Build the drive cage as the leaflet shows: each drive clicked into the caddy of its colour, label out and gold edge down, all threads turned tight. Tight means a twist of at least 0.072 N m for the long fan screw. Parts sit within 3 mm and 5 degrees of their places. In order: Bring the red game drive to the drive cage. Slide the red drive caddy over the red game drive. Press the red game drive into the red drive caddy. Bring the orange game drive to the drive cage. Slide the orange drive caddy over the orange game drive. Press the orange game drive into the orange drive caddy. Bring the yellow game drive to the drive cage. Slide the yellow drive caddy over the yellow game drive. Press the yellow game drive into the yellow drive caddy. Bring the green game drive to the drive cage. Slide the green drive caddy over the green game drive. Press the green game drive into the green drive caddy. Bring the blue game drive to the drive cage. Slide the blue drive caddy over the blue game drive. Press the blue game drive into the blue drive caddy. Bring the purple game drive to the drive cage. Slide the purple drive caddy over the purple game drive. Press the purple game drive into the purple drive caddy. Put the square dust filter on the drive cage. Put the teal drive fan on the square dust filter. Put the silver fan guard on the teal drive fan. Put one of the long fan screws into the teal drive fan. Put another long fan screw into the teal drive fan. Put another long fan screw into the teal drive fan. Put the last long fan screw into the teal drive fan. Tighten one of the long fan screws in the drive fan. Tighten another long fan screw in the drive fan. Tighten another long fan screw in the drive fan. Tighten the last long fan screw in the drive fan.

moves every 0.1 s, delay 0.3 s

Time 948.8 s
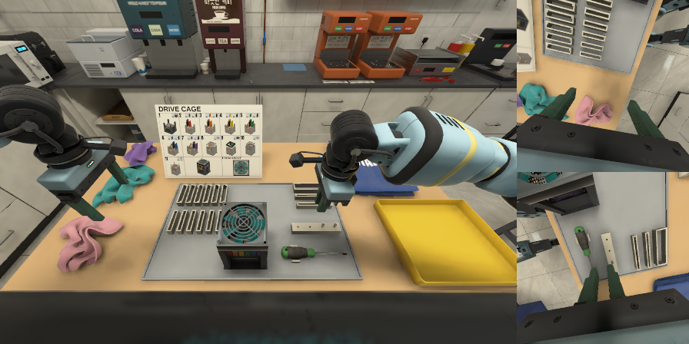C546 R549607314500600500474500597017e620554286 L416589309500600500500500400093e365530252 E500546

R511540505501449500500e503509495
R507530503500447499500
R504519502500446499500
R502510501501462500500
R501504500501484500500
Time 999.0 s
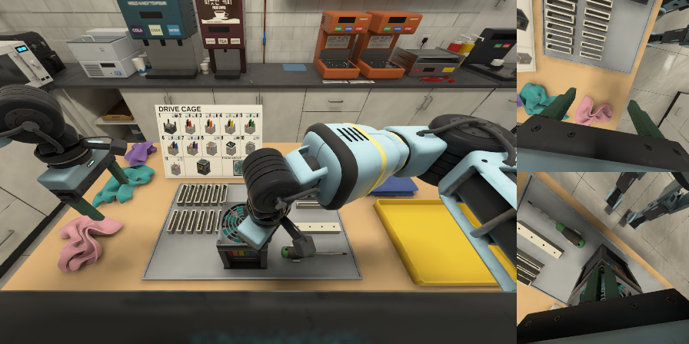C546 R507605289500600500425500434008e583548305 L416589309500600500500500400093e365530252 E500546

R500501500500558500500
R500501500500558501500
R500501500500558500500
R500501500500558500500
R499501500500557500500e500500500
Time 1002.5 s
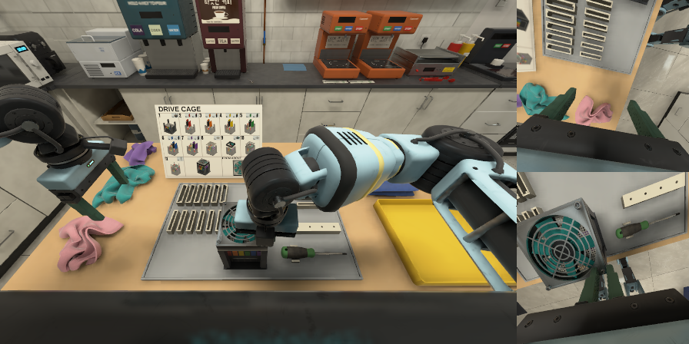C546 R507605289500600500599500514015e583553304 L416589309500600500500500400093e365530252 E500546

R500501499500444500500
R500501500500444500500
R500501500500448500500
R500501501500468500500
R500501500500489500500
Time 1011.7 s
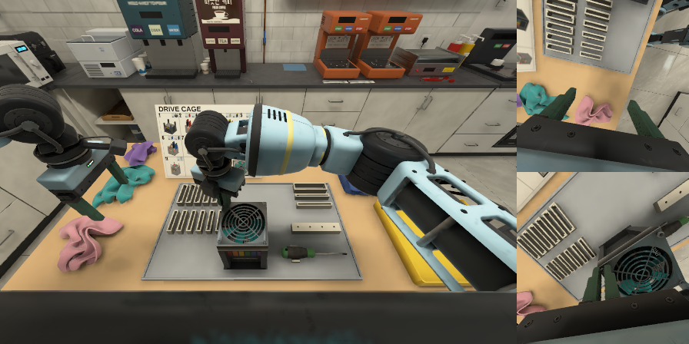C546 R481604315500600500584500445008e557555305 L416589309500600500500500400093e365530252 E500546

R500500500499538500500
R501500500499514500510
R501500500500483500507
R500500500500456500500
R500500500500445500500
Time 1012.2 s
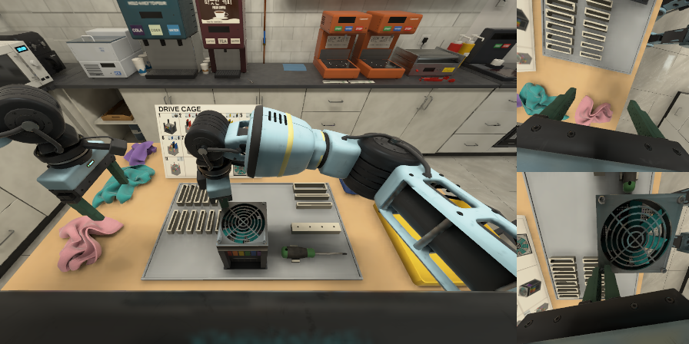C546 R481604315500600500521500402013e557557305 L416589309500600500501500400093e365530252 E500546

R500500500501444500500
R500500500501444500500
R500500500500444500500
R500500500500444500500
R500500500501444500500
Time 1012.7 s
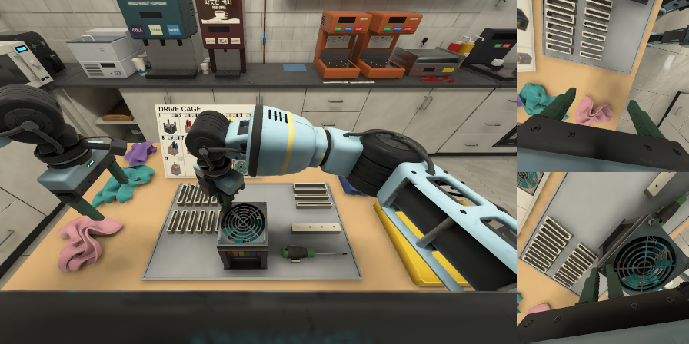C546 R481604315500600500592500462015e557555305 L416589309500600500500500400093e365530252 E500546

R500500500501444500500
R500500500500445499500
R500500501500445499500
R500500500500444500500
R500500500500444500500
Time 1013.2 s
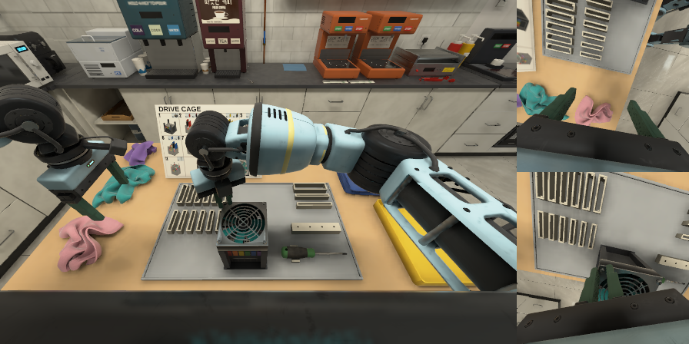C546 R481604315500600500578500563015e557553305 L416589309500600500500500400093e365530252 E500546

R500500500500445500500
R500500500500445500500
R500500500500444500500
R500499500500444500500
R500499500500444500500
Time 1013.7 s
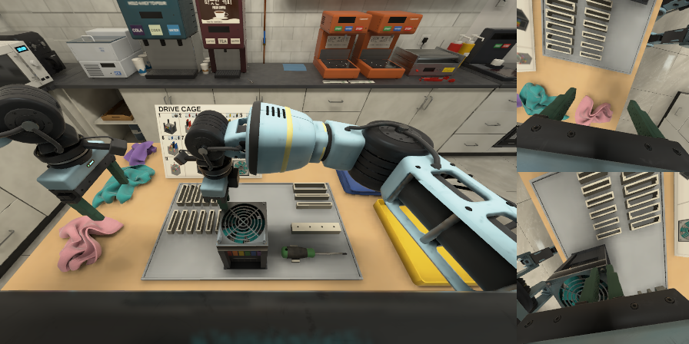C546 R481604315500600500483500599015e557551305 L416589309500600500500500400093e365530252 E500546

R500500500500444500500
R500500500500444500500
R500500500500445500500
R500500500501445500500
R500500500501444500500
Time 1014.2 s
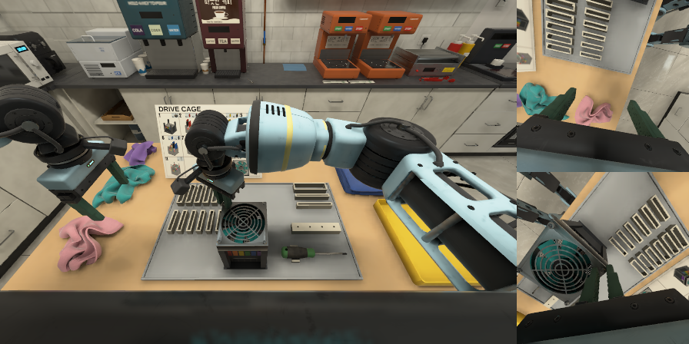C546 R481604315500600500405500532015e558550305 L416589309500600500500500400093e365530252 E500546

R500500500500444500500
R500500500500444500500
R500500500500444500500
R500500500500445499500
R500500500501460499500
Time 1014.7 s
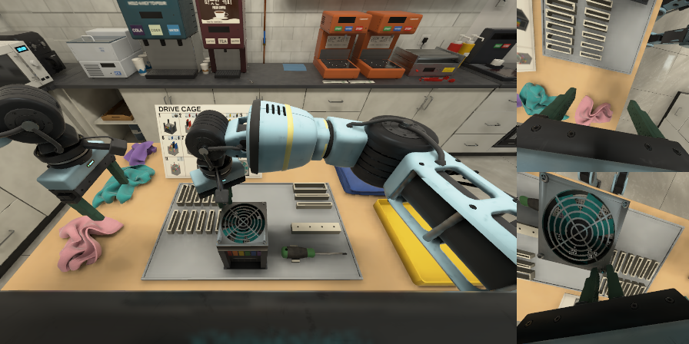C546 R481604315500600500426500432015e558549305 L416589309500600500500500400093e365530252 E500546

R500500500500482500500
hold
hold
R500500500500504500486
R500500500500524500500
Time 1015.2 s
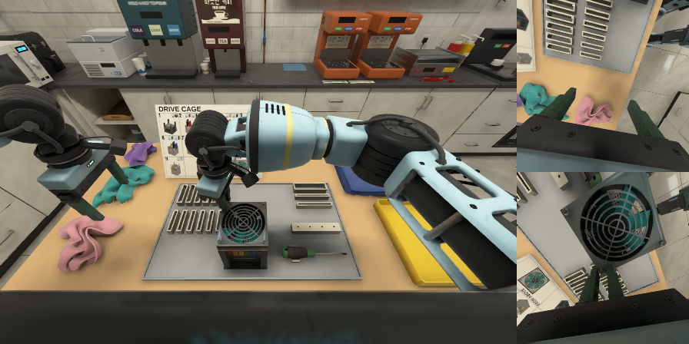C546 R481604315500600500476500403015e558549305 L416589309500600500500500400093e365530252 E500546

R500500500500545500500
R500500500500554500500
R500500500500556500500
R500500500500556500500
R500500500500555500500
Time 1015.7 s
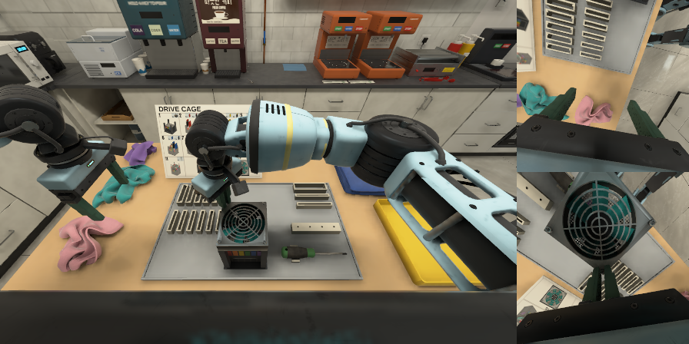C546 R481604315500600500427500431007e558549305 L416589309500600500500500400093e365530252 E500546

R500500500500556500500
R500500501500556501500
R500500501500555501500
R500500500500555500500
R500500500500556500500
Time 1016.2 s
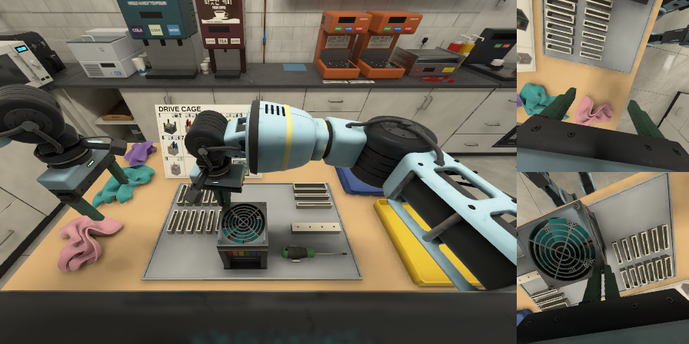C546 R481604315500600500408500540007e558550305 L416589309500600500500500400093e365530252 E500546

R500500500500556500500
R500500500500556500500
R500500500500556501500
R500500500500556501500
R500500500499555500500
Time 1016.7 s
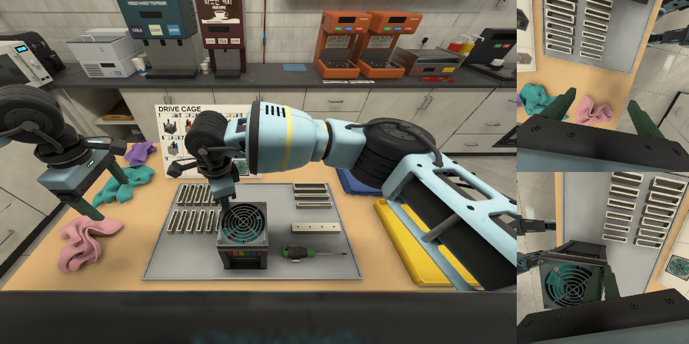C546 R481604315500600500481500598007e557550305 L416589309500600500500500400093e365530252 E500546

R500500500499555500500
R500500500500556500500e500506499
R500500500500556500500
R500500500500556500500
R500500500500555500500
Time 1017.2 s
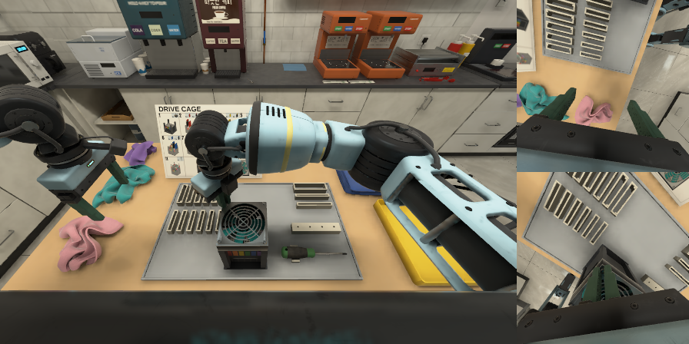C546 R481604315500600500577500564007e557552305 L416589309500600500501500400093e365530252 E500546

R500500500500555501500
R500500500500556501500
R500500500499556500500
R500500500499556500500
R500500500500556500500
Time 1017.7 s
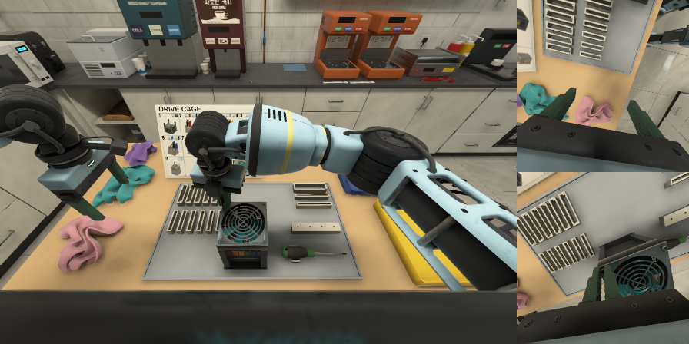C546 R481605315500600500589500454007e557555305 L416589309500600500500500400093e365530252 E500546

R500500500500556500500
R500500500500538500500
R500500500500513500510
R500500500500483500508
R500500500500457500500
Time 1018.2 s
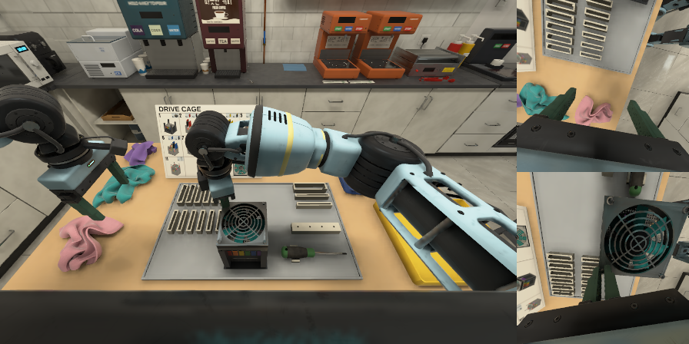C546 R481605315500600500523500403007e557556305 L416589309500600500500500400093e365530252 E500546

R500500500500445500500
R500500500500443500500
R500500500500444500500
R500500500500445500500
R500500500501445500500
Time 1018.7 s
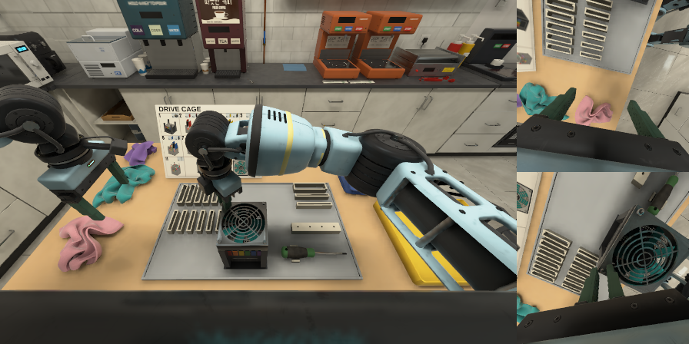C546 R481605315500600500583500444015e557555305 L416589309500600500500500400093e365530252 E500546

R500500500501444500500
R500499500500444500500
R500499500500444500500
R500500500500444500500
R500501500500445500500
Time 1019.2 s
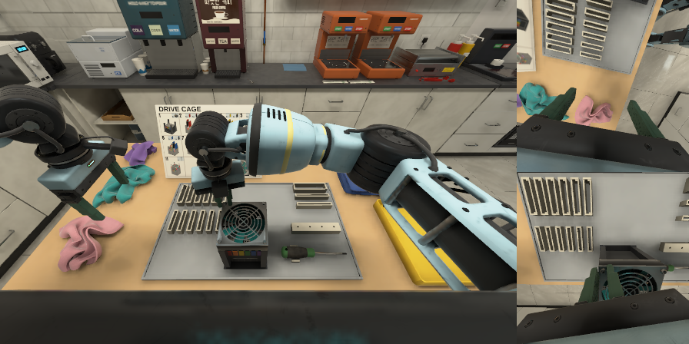C546 R481604315500600500589500545015e557553305 L416589309500600500500500400093e365530252 E500546

R500500500500445500500
R500500500501444500500
R500500500501444500500
R500500500500444500500
R500500500500445500500
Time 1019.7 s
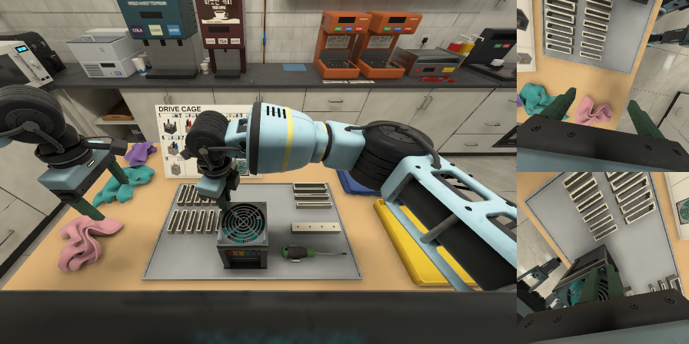C546 R481605315500600500504500600015e558551305 L416589309500600500500500400093e365530252 E500546

R500500501500445500500
R500500500500444499500
R500500500501444499500
R500500500500444500500
R500500500500444500500
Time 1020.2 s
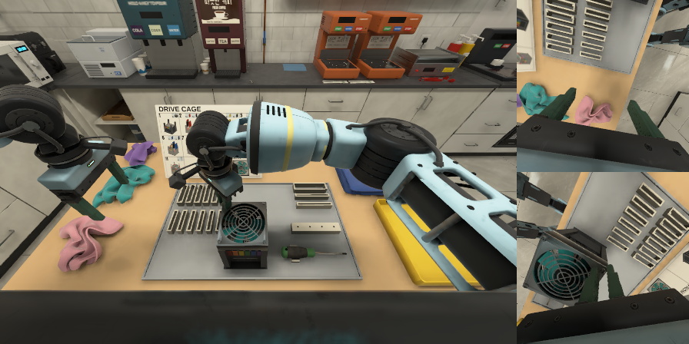C546 R481605315500600500414500552015e557550305 L416589309500600500500500400093e365530252 E500546

R500500500500445500500
R500500500500445500500
R500500500500444500500
R500500500501444500500
R500500500501444500500
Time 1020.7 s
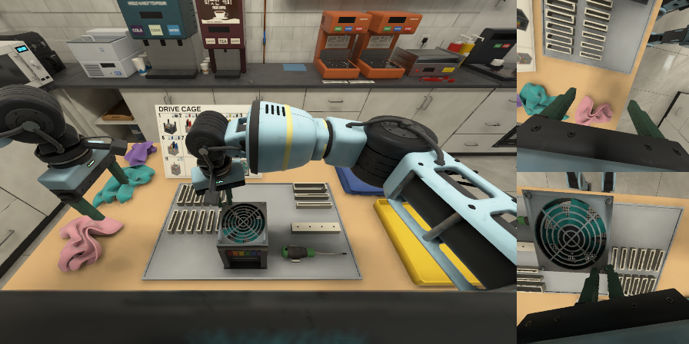C546 R481605315500600500413500450015e558549306 L416589309500600500500500400093e365530252 E500546

R500499500500459500500
R500499500500482500500
hold
hold
R500500500500524500485
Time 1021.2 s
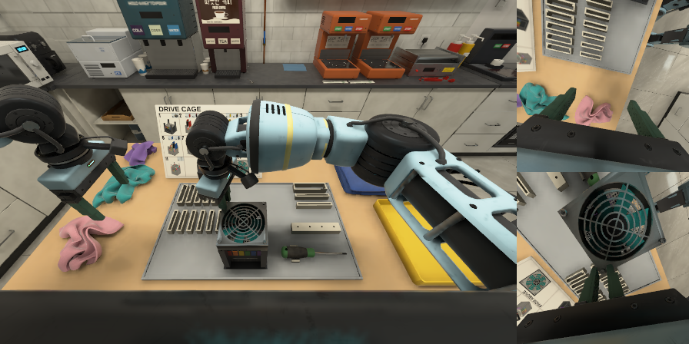C546 R481604315500600500476500403015e558549306 L416589309500600500500500400093e365530252 E500546

R500500500500548500500
R500500500499555500500
R500500500499556500500
R500500500500556500500
R500500500500556500500
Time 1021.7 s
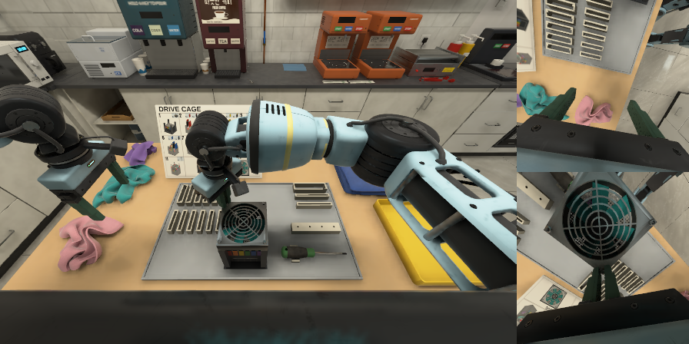C546 R481604315500600500428500431008e558549306 L416589309500600500500500400093e365530252 E500546

R500500500500556500500
R500500500500555501500
R500500500500555501500
R500500500499556500500
R500500500499556500500
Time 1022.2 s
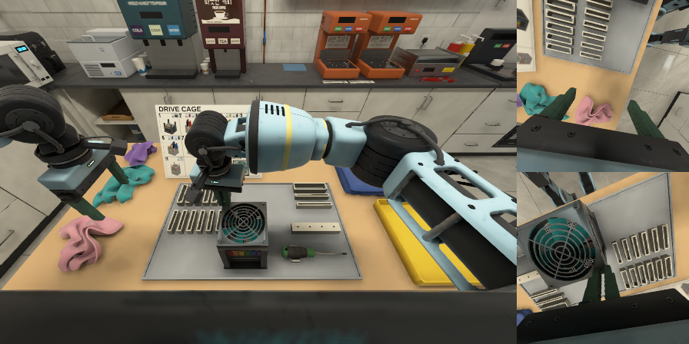C546 R481604315500600500408500540007e558549305 L416589309500600500500500400093e365530252 E500546

R500500500500556500500
R500500500500556500500
R500500500500555500500
R500500500500555500500e500506500
R500500500500556500500
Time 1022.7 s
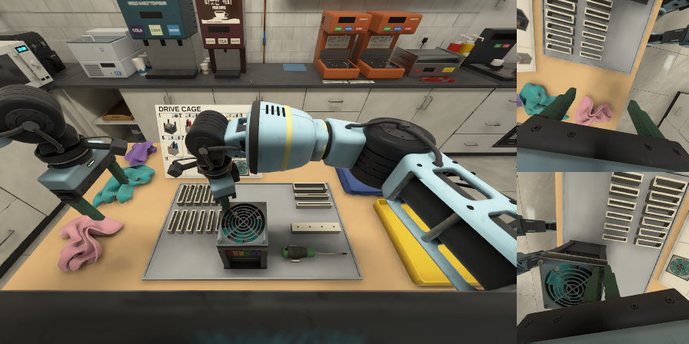C546 R481604315500600500481500598007e557550305 L416589309500600500500500400093e365530252 E500546

R500500500500556500500
R500500500500556500500
R500500500500556500500
R500500500500555501500
R500500500500555501500
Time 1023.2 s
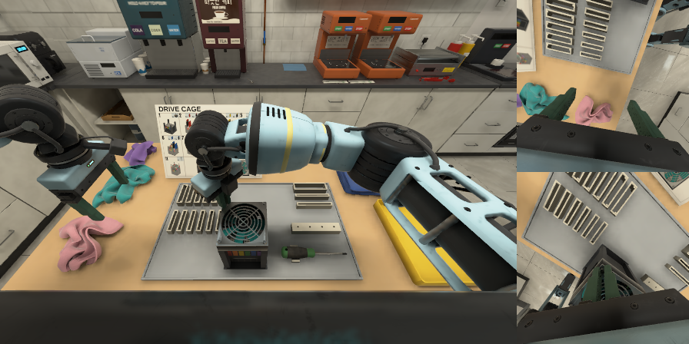C546 R481604315500600500577500564007e557552305 L416589309500600500500500400093e365530252 E500546

R500500500499556500500
R500500500499556500500
R500500500500556500500
R500500500500555500500
R500500500500555500500
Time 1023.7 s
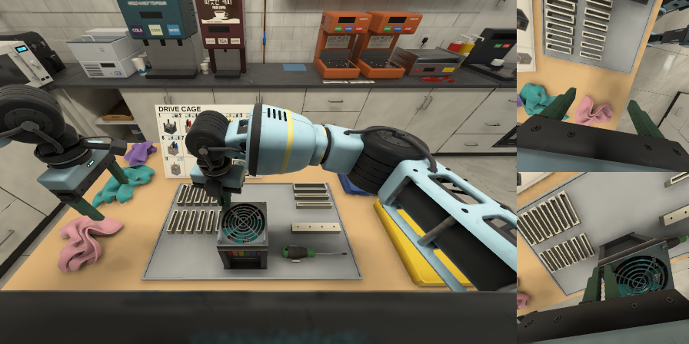C546 R481604315500600500593500464007e557554305 L416589309500600500501500400093e365530252 E500546

R500500500500555500500
R500500500500539500500
R500500500500515500510
R500500500500486500508
R500500500500461500500
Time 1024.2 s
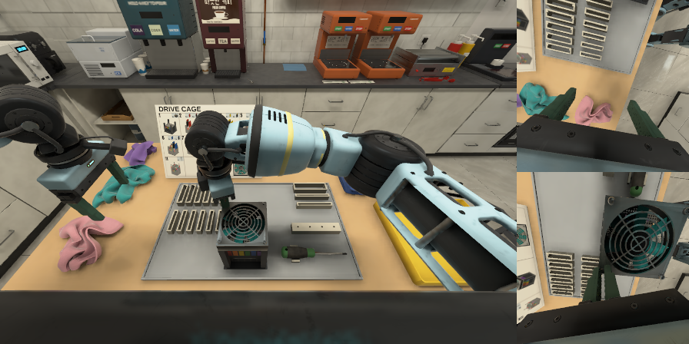C546 R481604315500600500524500403007e557556305 L416589309500600500500500400093e365530252 E500546

R500500500500448500500
R500500500500444500500
R500500500500444500500
R500500500500444500500
R500500500500444500500
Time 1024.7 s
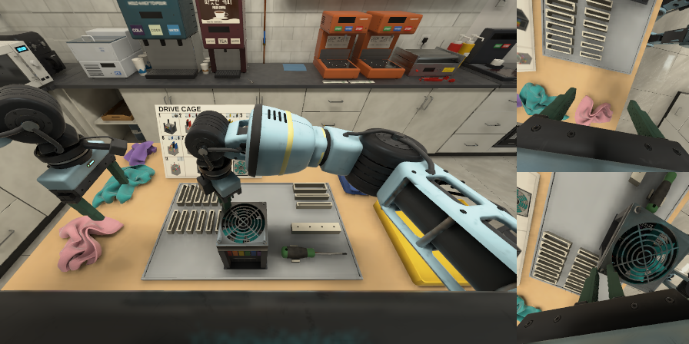C546 R481604315500600500580500440015e557554305 L416589309500600500500500400093e365530252 E500546

R500500500501445500500
R500500500501445500500
R500500500500444500500
R500500500500444500500
R500500500500444500500
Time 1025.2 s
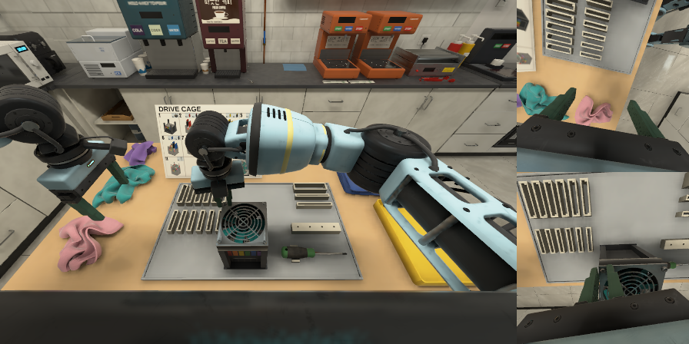C546 R481604315500600500591500541015e557553305 L416589309500600500500500400093e365530252 E500546

R500500500500445500500
R500500500501445500500
R500500500501444500500
R500500500500444500500
R500500500500445500500
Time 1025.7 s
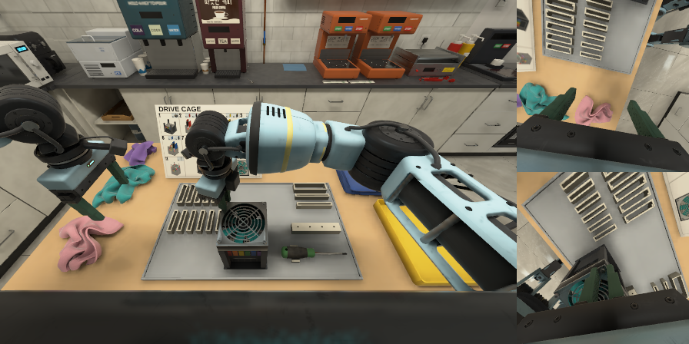C546 R481605315500600500508500600015e558551305 L416589309500600500500500400093e365530252 E500546

R500500501500445500500
R500500501500444499500
R500500500501444500500
R500500499501444500500
R501500500500444500500
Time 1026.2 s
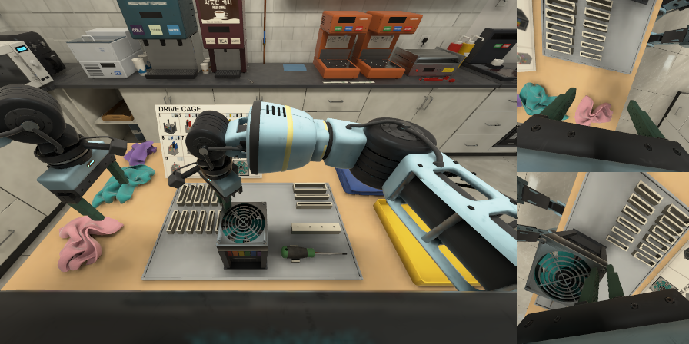C546 R481605315500600500417500555015e557550305 L416589309500600500500500400093e365530252 E500546

R500500500500444500500
R500500500500445500500
R500500500500445499500
R500500500501444499500
R500500500501444500500
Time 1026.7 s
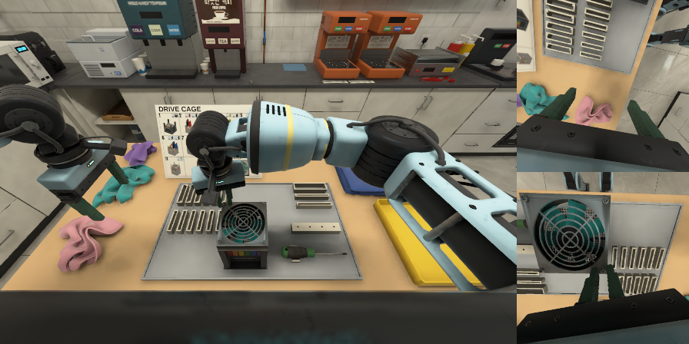C546 R481605315500600500411500454015e558549305 L416589309500600500500500400093e365530252 E500546

R500500500500455500500
R500500500500478500500
R500500500500494500500
hold
hold
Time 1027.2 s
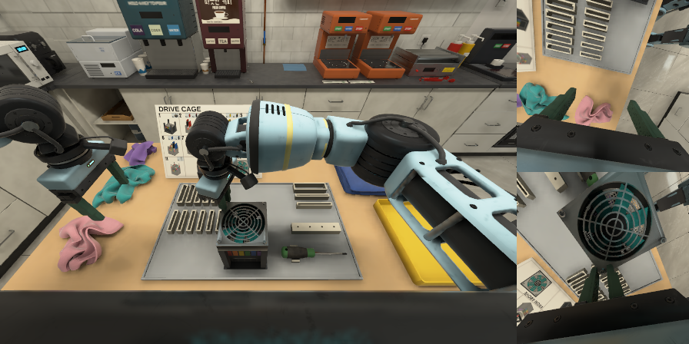C546 R481605315500600500475500403015e558549305 L416589309500600500500500400093e365530252 E500546

R500500500500524500485
R500500500500548500500
R500500500500555500500
R500500500499556500500
R500500500499556500500
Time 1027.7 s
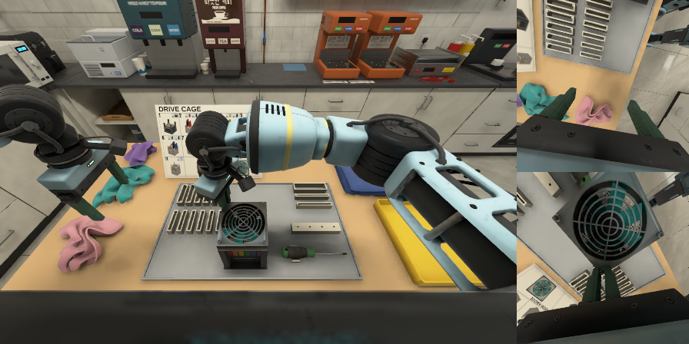C546 R481605315500600500443500418007e558549305 L416589309500600500500500400093e365530252 E500546

R500500500500556500500
R500500500500555501500
R500500500500555501500
R500500500500556500500
R500500500500556500500
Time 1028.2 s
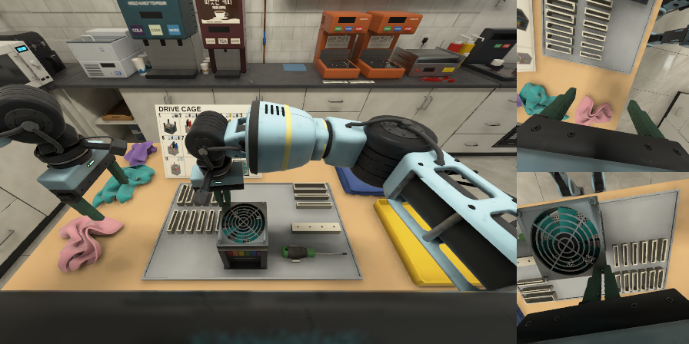C546 R481605315500600500400500510007e558549305 L416589309500600500500500400093e365530252 E500546

R500500500500556500500
R500500500500556500500
R500500500500555501500
R500500500500555501500
R500500500500556500500
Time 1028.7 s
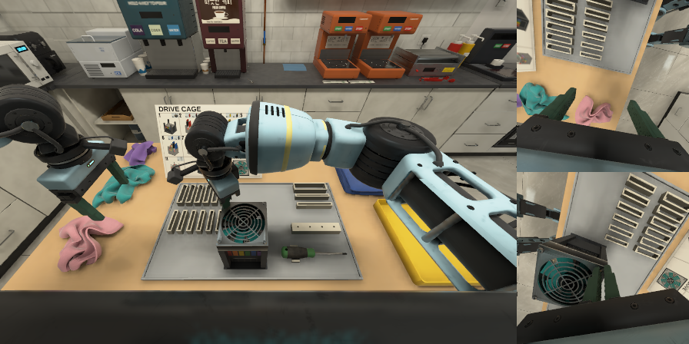C546 R481605315500600500461500592007e557550305 L416589309500600500500500400093e365530252 E500546

R500500500499556500500
R500500500499556500500e500506500
R500500500500556500500
R500500500500555500500
R500500500500555500500
